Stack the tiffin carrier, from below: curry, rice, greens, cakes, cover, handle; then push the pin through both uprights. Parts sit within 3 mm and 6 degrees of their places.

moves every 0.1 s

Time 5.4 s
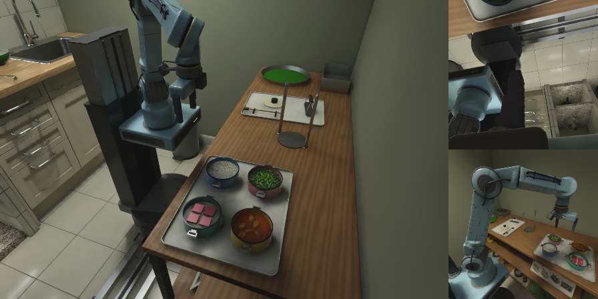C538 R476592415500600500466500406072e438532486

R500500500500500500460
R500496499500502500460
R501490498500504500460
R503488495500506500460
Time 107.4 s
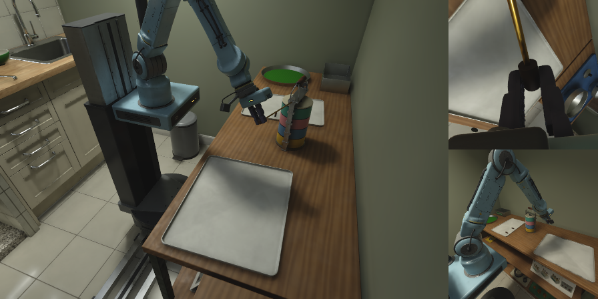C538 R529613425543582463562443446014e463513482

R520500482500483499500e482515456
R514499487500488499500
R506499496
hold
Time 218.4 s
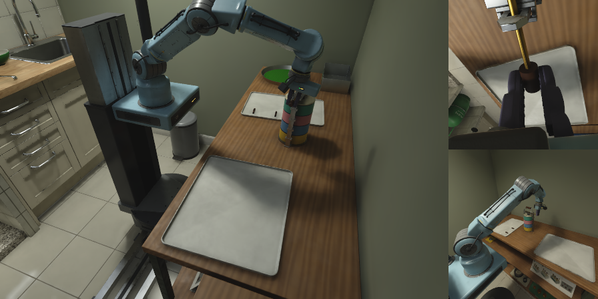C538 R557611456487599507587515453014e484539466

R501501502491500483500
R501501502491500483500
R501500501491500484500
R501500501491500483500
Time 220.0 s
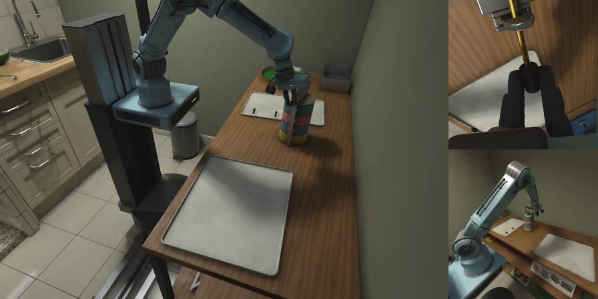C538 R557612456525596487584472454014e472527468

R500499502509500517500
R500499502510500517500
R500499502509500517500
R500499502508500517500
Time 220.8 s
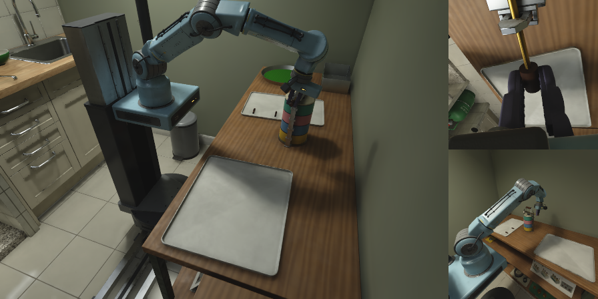C538 R557611456484598510587519454014e487542467

R500501502491501485500
R501500502492500484500e475478497
R501500502492500484500
R501500501491500483500
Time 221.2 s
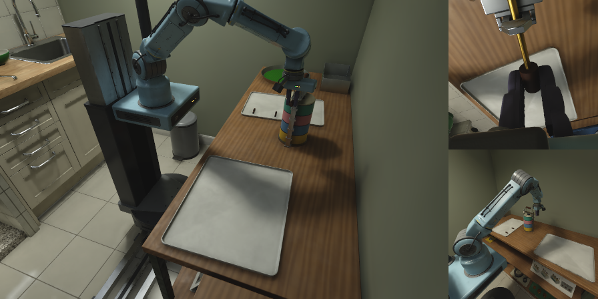C538 R557612456507600496587492452014e478533466

R501500501491500483500
R501500501491500483500
R501500501491500483500
R501500501491500484500
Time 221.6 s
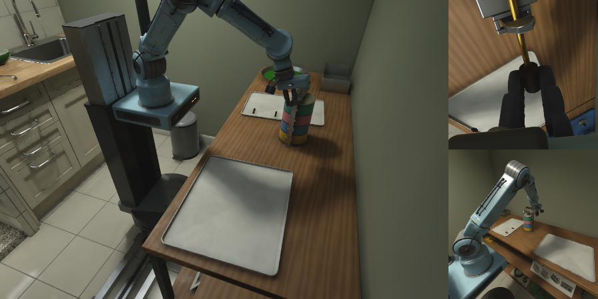C538 R558612456529594484583467454014e471525470

R501500501492500485500
R501500501492500487500e501486523
R501500502494499490500
hold
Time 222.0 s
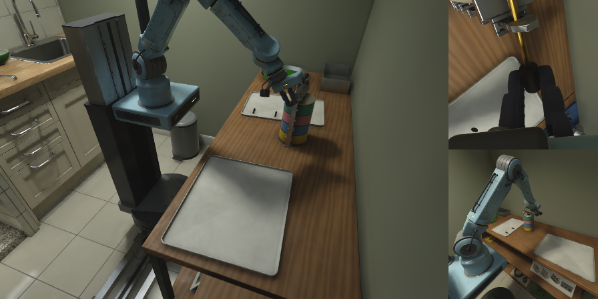C538 R558612456549582473572443460014e471519479

hold
hold
R500500501503500505500
R500499502506500510500
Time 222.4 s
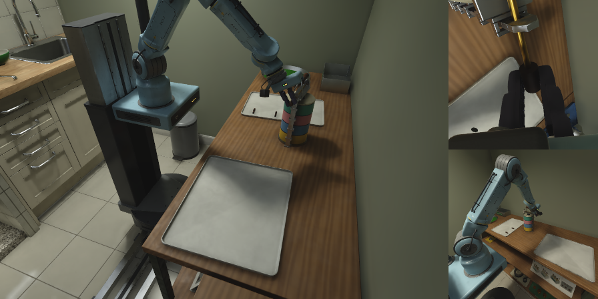C538 R558612456548584473573445459014e470519478

R500499502508499513500
R500499502508500515500
R500499502509500516500
R500499502509500516500
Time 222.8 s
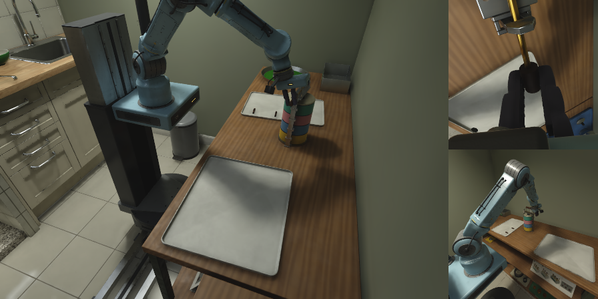C538 R558612456528595485583468455014e471526468

R499499502509500517500
R499499503510500517500
R500499503510500516500
R500498502509500517500
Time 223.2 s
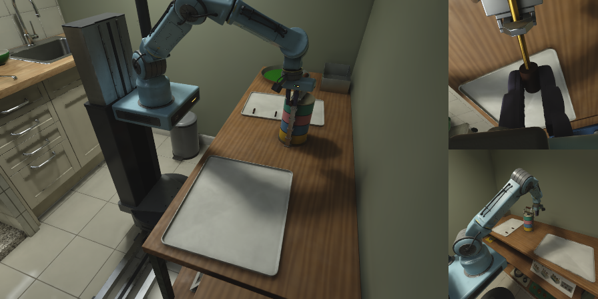C538 R557611457504600499588496452014e479534466

R500498502509501517500
R500498502509501517500
R500499501505500511500
R501500501498500498500
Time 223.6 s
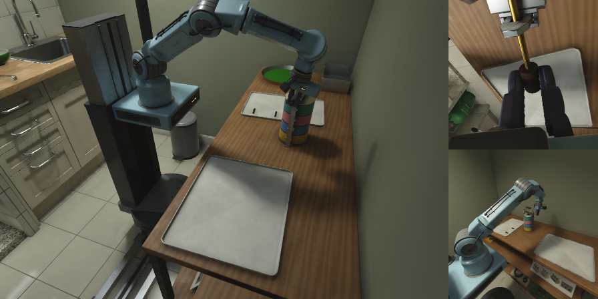C538 R557611457483598510586520453014e488543467

R500501502493501488500
R501501502491501484500e475478495
R501501502491500483500
R501501501492500484500
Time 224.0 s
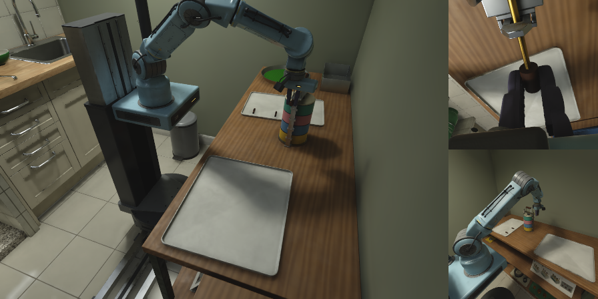C538 R557611457504600498587496451014e479534466

R501500501491500484500
R501500501490500484500
R501500501491500483500
R502501501491499483500
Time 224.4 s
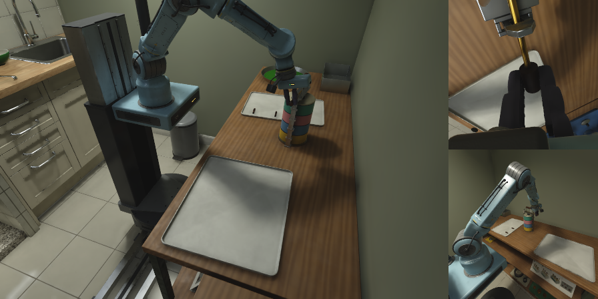C538 R558612456528595484582468454014e472526469

R502500501491499484500
R501500501492500486500
R501500501493500488500
R500500501498499497500e499497504
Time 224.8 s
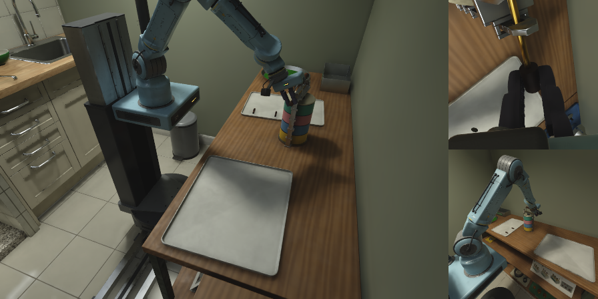C538 R559612456548584473573445459014e471519479

R500499502504499507500
R500500500507500512500
R499499500508500514500
R499499501509500516500
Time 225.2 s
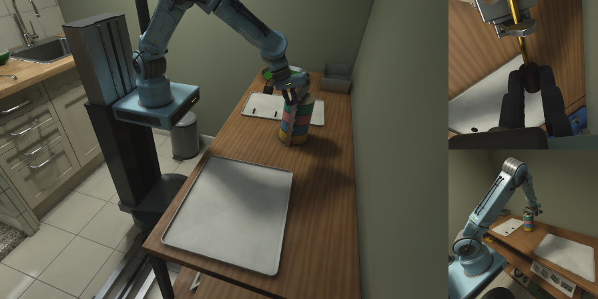C538 R558612457535592481581460456014e470524470

R499499501509501517500
R499499501509501517500
R499499501510500516500
R499499501510500516500
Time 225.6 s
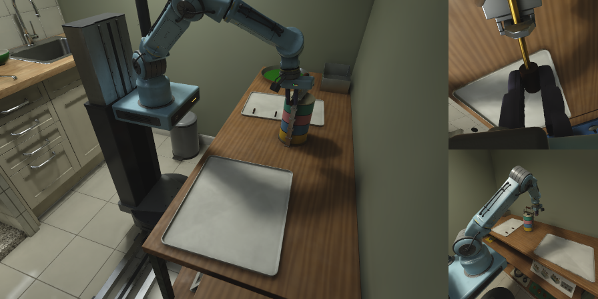C538 R558612457511599495587488453014e476532466

R499499501509501517500
R499499501508501517500
R499499500509500517500
R500499500506500512500
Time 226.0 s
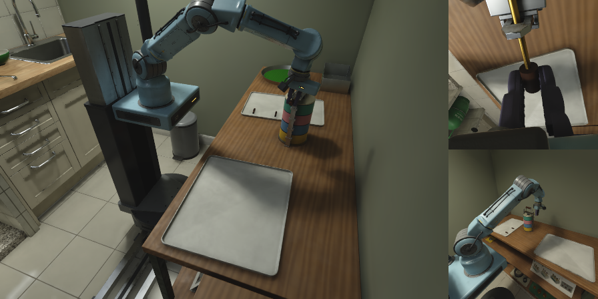C538 R557611457486599509587517453014e487541467

R500500500499501499500
R500501500493501488500
R501501501491501484500
R501501501491500484500
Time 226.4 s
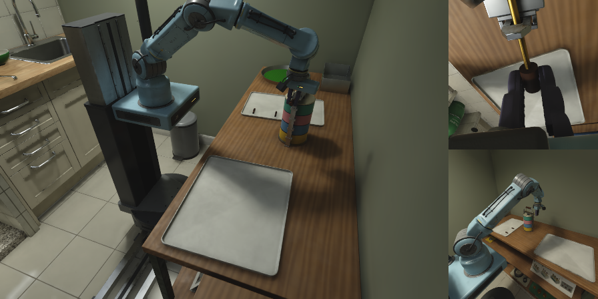C538 R557611457497600502587504452014e482537466

R501500501491500484500
R501500500491500484500
R501500500491500484500
R501500500491500483500
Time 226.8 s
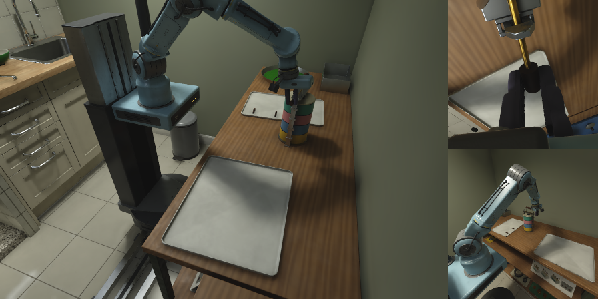C538 R558612457521597488585476453014e474528468

R501500500491500483500
R501500500491500484500e492485516
R502500500491500486500
R502500500493499487500
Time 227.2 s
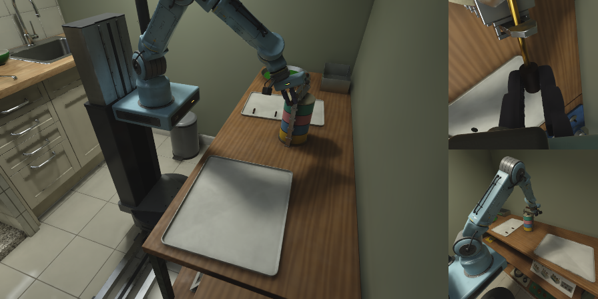C538 R559612457544587476576450458014e470521476

R501500501497499495500
R499499501502500505500
R499499501506500511500
R499499501508500514500
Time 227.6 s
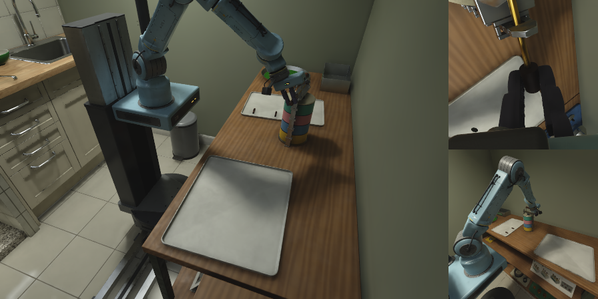C538 R558612457541588477577453458014e470521474

R499499501509500515500
R500499502510500516500
R499499502510500517500
R499499502510500517500
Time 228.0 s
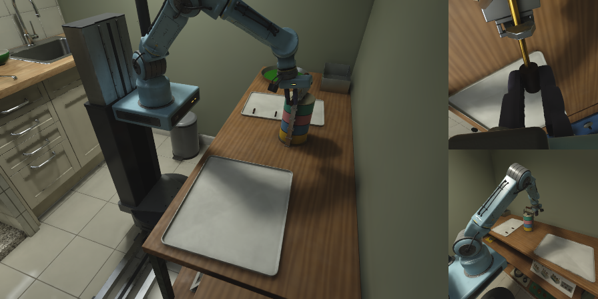C538 R558612457518598490586480453014e474529468

R500499502509500516500
R500499502509500516500
R500499501509500517500
R500499501509500517500
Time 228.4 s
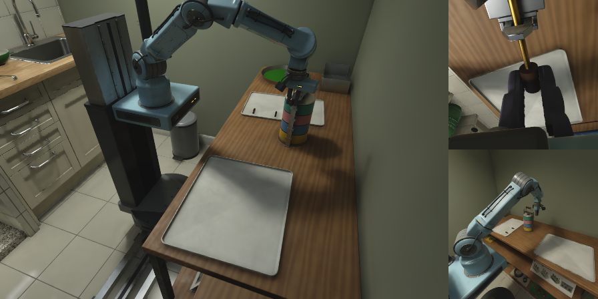C538 R557611458494600504588508452014e483538467

R500499501508501515500
R500500501501501503500
R501501501494501490500
R500501501491501485500
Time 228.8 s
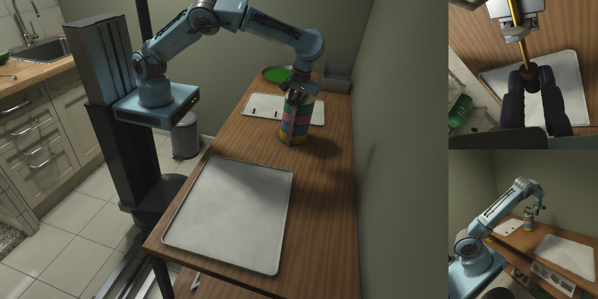C538 R558611458490599506587512452014e485540468

R501501501491500484500
R501500501491500484500
R501500501491500484500e479481500
R502500500491500484500
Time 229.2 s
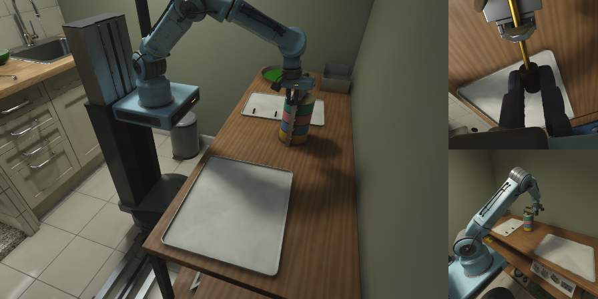C538 R558612458510599494587488452014e476530468

R502500500491499483500
R502500500491499483500
R501500501491500484500
R501500501492500485500
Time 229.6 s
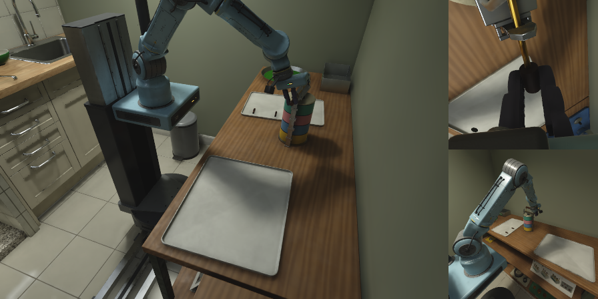C538 R559612457537590479579457456014e471523473

R501500501492500486500
R501500501494499490500
hold
hold
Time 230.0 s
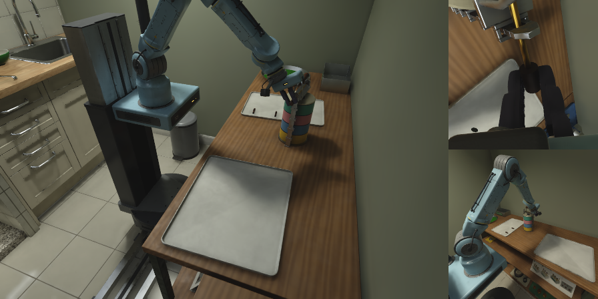C538 R559612457550582472572443460014e472518482

hold
R500500501502500504500
R500499502505500510500
R500499502507499513500
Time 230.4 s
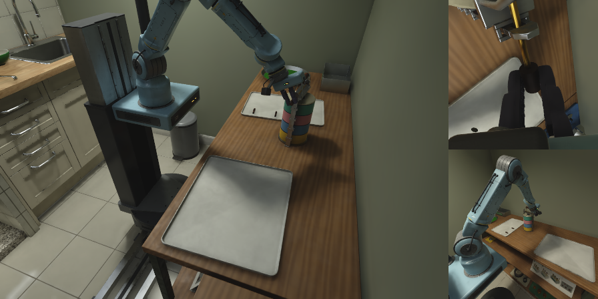C538 R559612457546585474574447459014e471520477

R500499502508500514500
R500499502509500515500
R500499502510500516500
R500499502510500517500
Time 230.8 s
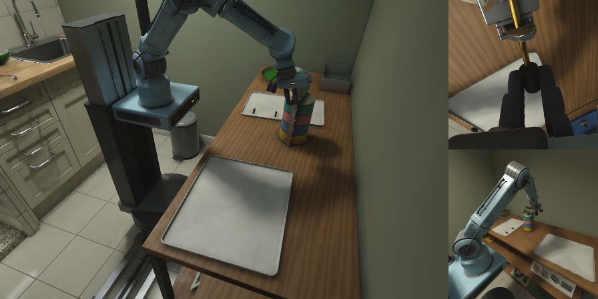C538 R558612458523597487585474454014e473527469

R500499502510500517500
R500499502509500517500
R500499502509500516500
R500499502509500516500
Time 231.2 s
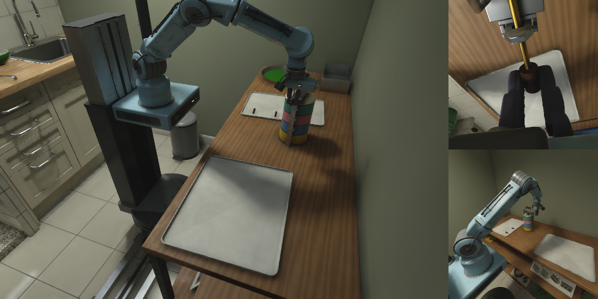C538 R558611458498600502588503452014e482536467

R499499502509500517500
R500499502506501512500
R501500501499501499500
R501501501493500488500
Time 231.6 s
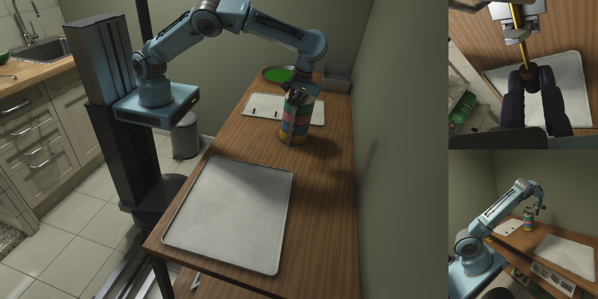C538 R558611458485598509586517453014e488541468

R501501501491500484500
R501501501491500484500
R501501501491500483500e477480499
R501501501491500483500
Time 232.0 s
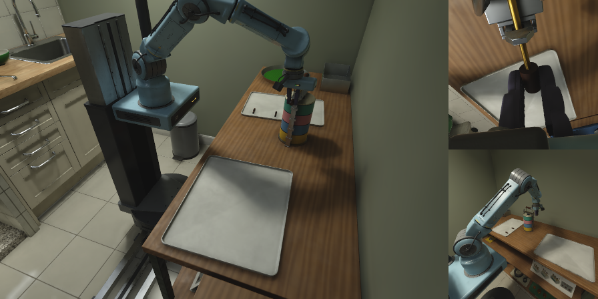C538 R558612458509599495587489452014e478532468

R502501501491500484500
R502500501491500484500
R502500501491500483500
R501500501491500484500
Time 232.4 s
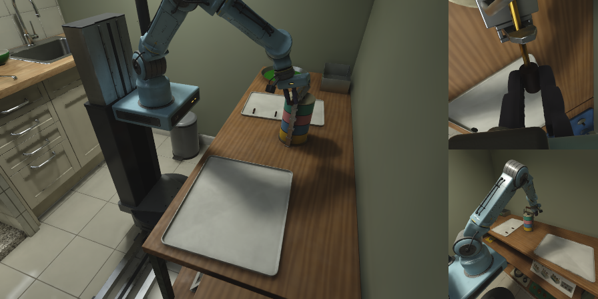C538 R559612458534592481580461455014e472524472

R501500501492499486500
R501500501493499487500
R501500501497499495500
R500499502502499506500
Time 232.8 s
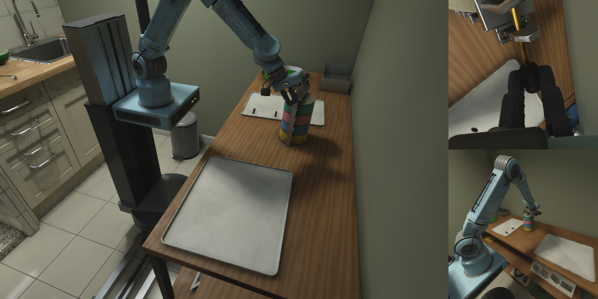C538 R559612458548584473573445459014e472519481

R500499501506500511500
R500499502508500514500
R500499502509500515500
R500499502510500516500
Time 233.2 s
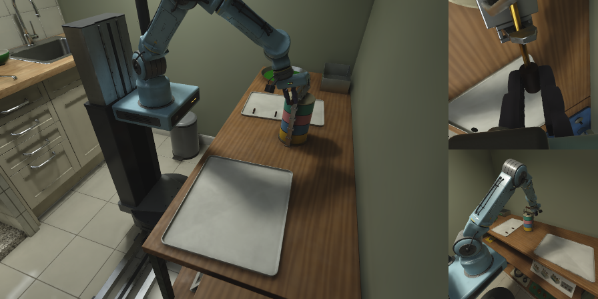C538 R559612458530594483582465455014e472525472

R500499502510500516500
R500499502509500516500
R500499502509499517500
R500499502509500517500
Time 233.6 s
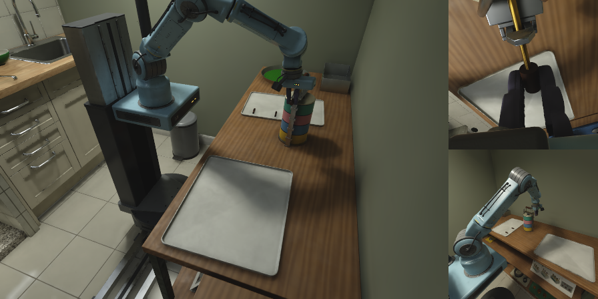C538 R558611458506600497588493452014e479533468

R500499502509500517500
R500499501509500517500
R500499501508500515500
R501500501501501503500
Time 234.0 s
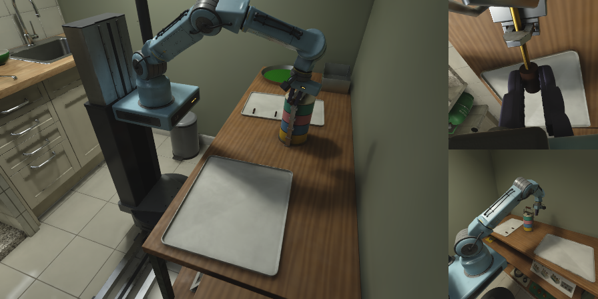C538 R558611459482598510586521454014e489543469

R501501501494501490500
R500501501491501484500
R501501501491500484500e475477496
R501500501492500484500
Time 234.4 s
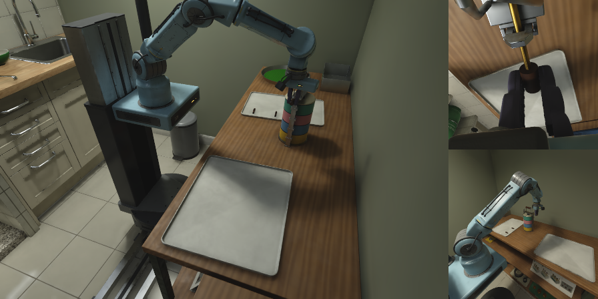C538 R558611459501600499587498451014e481534468

R501500501492500483500
R501500501491500483500
R502500500490500484500
R502500500491499484500
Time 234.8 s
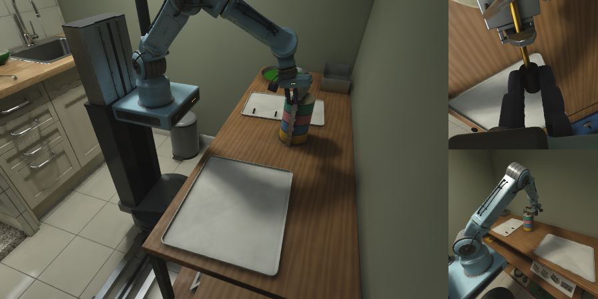C538 R559612458526596486583471453014e473526470

R502500500491499484500
R501500501492500485500
R501500501492500486500
hold
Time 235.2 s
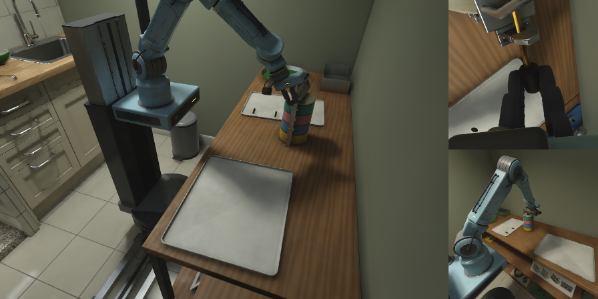C538 R559612458547585474574447458014e472519480

R500499502501499503500
R500500501505499510500
R500499501508500513500
R500499501509500515500
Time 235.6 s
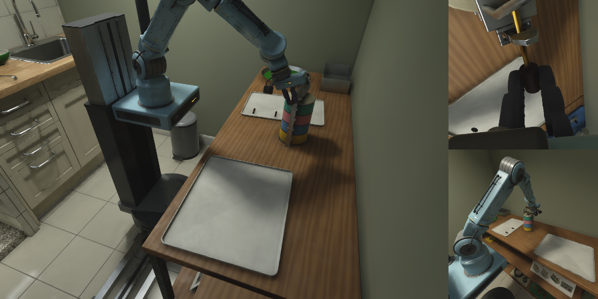C538 R559612458537591480579458456014e472522474

R500499501509500516500
R500499502509500516500
R500499502509500516500
R500499502509500517500
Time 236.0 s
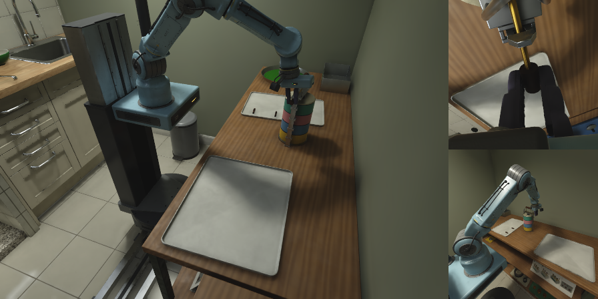C538 R558612459514599493587485452014e477530469

R500499502509500517500
R500499502510500517500
R500499501510500517500
R500499501508500516500
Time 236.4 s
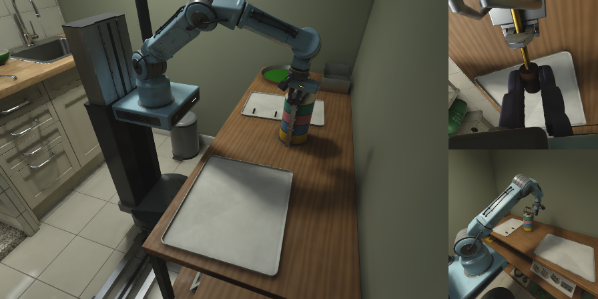C538 R558611459489599507587514453014e486540468

R501500501502500506500
R501501501495501493500
R501501501492501485500
R501501501491500483500e475477496
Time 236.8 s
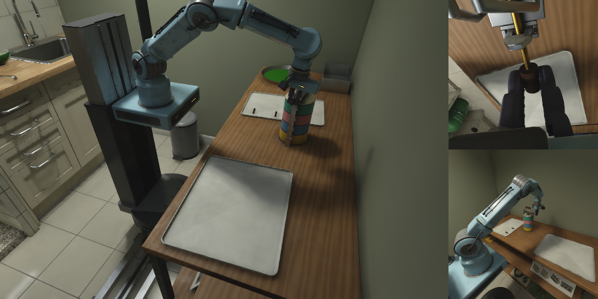C538 R558611459494600503587507452014e485537469

R501501501491500484500
R501500501491500484500
R501500501491500484500
R501500501491500483500
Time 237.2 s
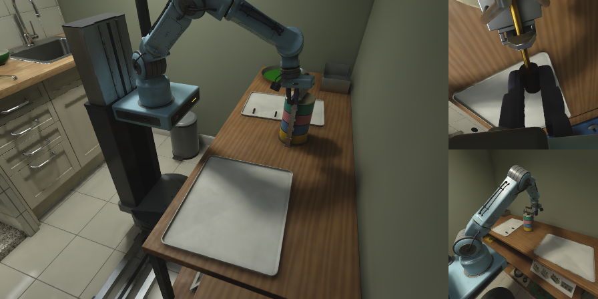C538 R559612459518598489585479452014e476528469

R502500501491499483500
R502500500491499484500
R502500501492500485500
R501500501492500486500
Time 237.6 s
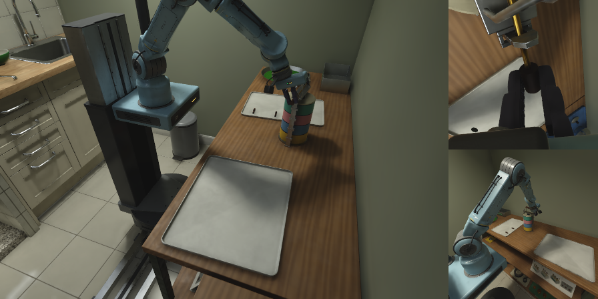C538 R560612459541588477577453457014e472521476

R501500501493499488500
hold
hold
hold
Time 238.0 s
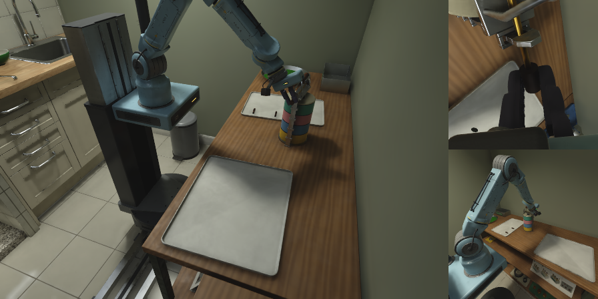C538 R560612459550582472572443460014e473518484

R501499501502500505500
R500499501505500510500
R500499501508500513500
R500499502509500515500
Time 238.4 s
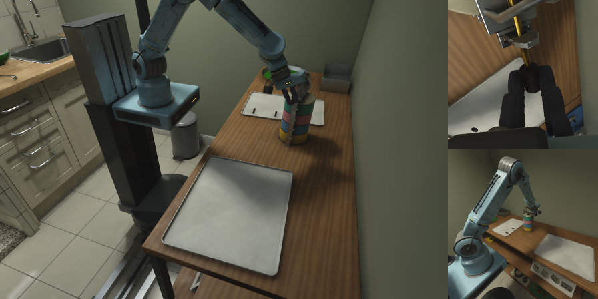C538 R559612459539589478578455457014e472521476

R500499502509499516500
R500499502509499516500
R500499502510500516500
R500498502510500517500
